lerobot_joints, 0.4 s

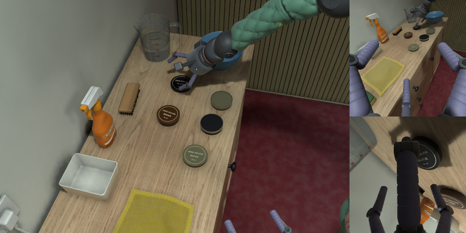R joints 36 30 45 53 122 0 -57, 654 -548 860, 63 -21 -75, -71 24 -66, 102. L joints 20 16 37 118 95 63 16, 436 37 1033, 44 -89 -14, -84 -46 28, 102. Torso joints 266. Camera 497 331 1754, 13 -61 -78, -99 -14 -6
{"right_j1.pos": 36.1, "right_j2.pos": 30.4, "right_j3.pos": 45.2, "right_j4.pos": 53.3, "right_j5.pos": 121.7, "right_j6.pos": 0.2, "right_j7.pos": -56.7, "right_grip.pos": 100, "left_j1.pos": 19.6, "left_j2.pos": 16.4, "left_j3.pos": 37.5, "left_j4.pos": 117.6, "left_j5.pos": 95.2, "left_j6.pos": 63.3, "left_j7.pos": 16.2, "left_grip.pos": 100, "t1.pos": 266.3}

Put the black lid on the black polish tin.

{"right_j1.pos": 36.3, "right_j2.pos": 40.5, "right_j3.pos": 37.8, "right_j4.pos": 50.8, "right_j5.pos": 120.8, "right_j6.pos": 0.4, "right_j7.pos": -56.0, "right_grip.pos": 100, "left_j1.pos": 19.7, "left_j2.pos": 16.4, "left_j3.pos": 37.5, "left_j4.pos": 117.6, "left_j5.pos": 95.2, "left_j6.pos": 63.4, "left_j7.pos": 16.1, "left_grip.pos": 100, "t1.pos": 266.3}
